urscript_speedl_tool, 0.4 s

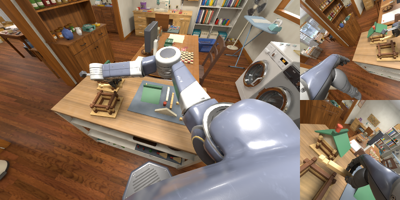R -234 462 500, 1 99 10, 4 -10 99, 11, tips 15 34 124, 24 60 125, 6 60 125, -10 43 56, -22 42 51. L -472 217 159, 0 100 0, 47 0 -88, 96, tips 15 12 123, 21 -106 124, 4 -106 125, -13 -107 122, -28 -104 102. Base. Head -28 51. Camera 644, 0 78 62, 100 0 0

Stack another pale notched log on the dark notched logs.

speedl(in_tool([0.114, -0.017, 0.073, 0.01, -0.02, 0.22]), a=5) # right
rq_move(255) # right
set_thumb([0.000, 0.000, 0.000]) # right
set_index([0.000, 0.000, 0.000]) # right
set_middle([0.000, 0.000, 0.000]) # right
set_ring([0.000, 0.000, 0.000]) # right
set_little([0.000, 0.000, 0.000]) # right
speedl(in_tool([-0.003, 0.000, 0.001, 0.00, 0.00, 0.00]), a=5) # left
rq_move(0) # left
set_thumb([0.000, 0.000, 0.000]) # left
set_index([0.000, 0.000, 0.000]) # left
set_middle([0.000, 0.000, 0.000]) # left
set_ring([0.000, 0.000, 0.000]) # left
set_little([0.000, 0.000, 0.000]) # left
set_base([0.000, 0.000, 0.000])
set_head([0.00, 0.00])
